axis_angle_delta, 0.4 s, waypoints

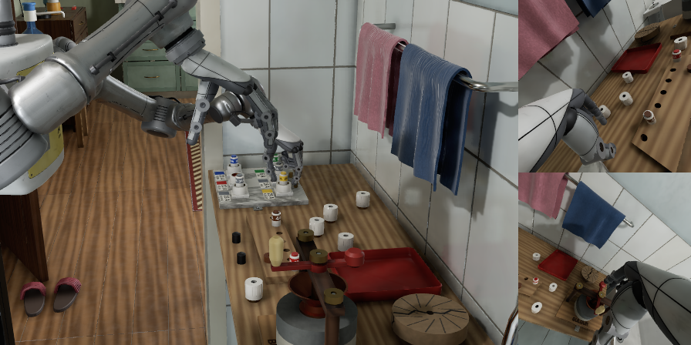R 536 -289 1168, 0 0 -100, 100 0 0, 104, tips 9 -10 133, 25 112 135, 7 113 135, -11 113 131. L 623 258 888, 0 1 -100, -95 31 1, 23, tips 14 -24 134, 16 -78 135, 7 -47 80, -11 -44 71. Base. Camera 625 -1321 1492, -4 94 -35, 100 4 0

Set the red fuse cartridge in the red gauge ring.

right position: 0.0 -0.1 0.0; rotation: 0.98 0.06 0.17 0.1
left position: 1.4 -15.1 0.0; rotation: -0.02 0.00 -1.00 15.3; thumb: 0.0 0.0 0.0; index: 0.0 0.0 0.0; middle: 0.0 0.0 0.0; ring: 0.0 0.0 0.0
base: 0.0 0.0 0.0
